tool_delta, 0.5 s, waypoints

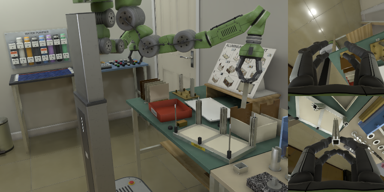R 409 302 1082, -16 98 -12, 88 9 -46, 14, tips 18 -15 147, 18 15 147, -18 8 144, -18 -5 143. L -83 381 2072, 0 100 0, 100 0 -8, 40, tips 18 28 147, 18 -28 147, -18 -28 147, -18 27 146. Base. Camera 621, -2 30 95, 100 6 0

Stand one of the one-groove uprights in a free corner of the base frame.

R352459535504488556486t500510496i500485494m500495498r500504498 L500500500500500500499t500500500i500500500m500500500r500500500 B500500500
